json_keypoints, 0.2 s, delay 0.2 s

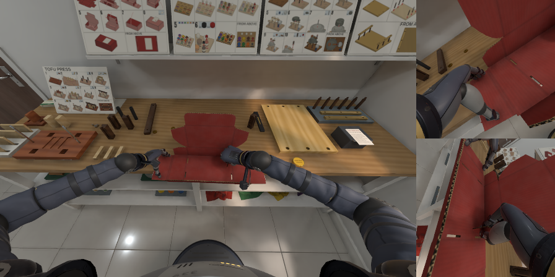R 511 -96 877, 40 -5 -92, 42 90 13, 0, tips 14 35 124, 20 48 125, 4 52 124, -13 52 122, -27 55 109. L 500 222 857, 2 -21 -98, -99 16 -5, 96, tips 15 12 122, 21 -106 124, 4 -107 125, -13 -107 122, -28 -104 102. Base. Head 0 48. Camera 124 0 1472, 67 0 -74, 0 -100 0
{"right": {"points": [463.0, -89.1, 986.6, 506.4, -104.7, 875.4, 514.8, -86.7, 878.0], "thumb": [14.3, 35.4, 124.3], "index": [20.4, 48.4, 125.0], "middle": [3.8, 51.7, 124.1], "ring": [-13.0, 52.0, 122.2], "little": [-27.2, 54.8, 109.4]}, "left": {"points": [498.7, 247.4, 973.9, 443.3, 230.9, 853.8, 557.7, 212.3, 859.6], "thumb": [14.9, 12.1, 122.0], "index": [21.4, -105.7, 124.1], "middle": [3.7, -106.8, 125.3], "ring": [-12.5, -106.9, 121.9], "little": [-27.7, -104.0, 102.4]}, "base": [0.0, 0.0, 0.000], "head": [0.002, 0.839]}

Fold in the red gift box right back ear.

{"right": {"points": [464.2, -88.5, 957.9, 507.6, -104.6, 846.7, 516.5, -86.9, 849.5], "thumb": [17.2, 46.7, 120.7], "index": [20.2, 45.8, 124.0], "middle": [3.8, 52.0, 123.9], "ring": [-12.2, 47.7, 120.5], "little": [-28.9, 53.0, 108.6]}, "left": {"points": [498.0, 247.3, 958.9, 444.4, 230.0, 839.8, 551.6, 213.6, 843.4], "thumb": [15.3, 7.6, 122.9], "index": [21.1, -104.8, 123.9], "middle": [1.2, -96.5, 127.3], "little": [-27.6, -103.7, 102.6]}, "head": [0.005, 0.838]}
